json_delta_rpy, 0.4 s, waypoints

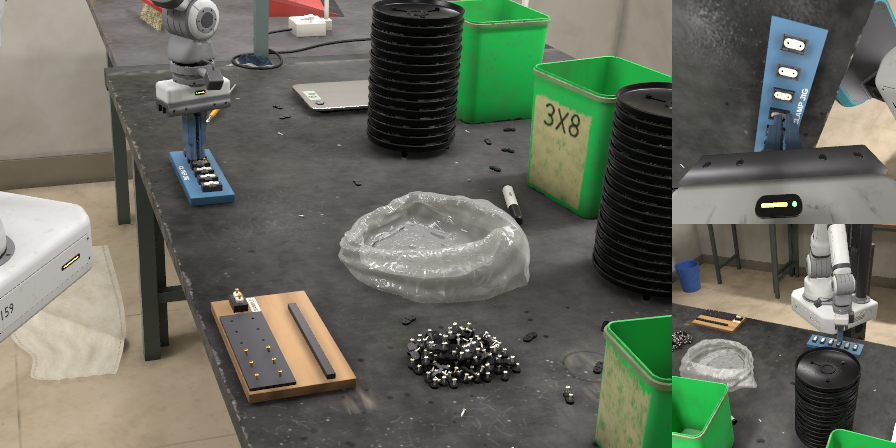R 241 392 806, 0 0 -100, -61 -79 0, 4. Camera 919 -1003 1385, -27 87 -42, 95 31 3

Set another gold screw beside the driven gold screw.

{"arm": {"position": {"x": 0.5, "y": 0.4, "z": -2.2}, "rotation": {"roll": -0.2, "pitch": 0.2, "yaw": -52.5}, "grip": 0.00}}
